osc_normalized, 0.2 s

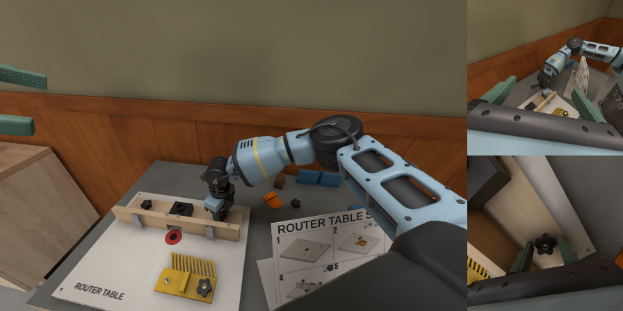R 484 -124 55, 0 0 -100, 62 -79 1, 47. L 401 140 526, 25 -88 -40, -96 -17 -21, 110. Base. Camera 102 -30 594, 77 -28 -57, -34 -94 0

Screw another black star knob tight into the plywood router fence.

[0.000, 0.000, 0.000, -0.001, -0.002, 0.711, 0.15, 0.000, 0.000, 0.000, 0.000, 0.000, 0.000, -1.00, 0.000, 0.000, 0.000]
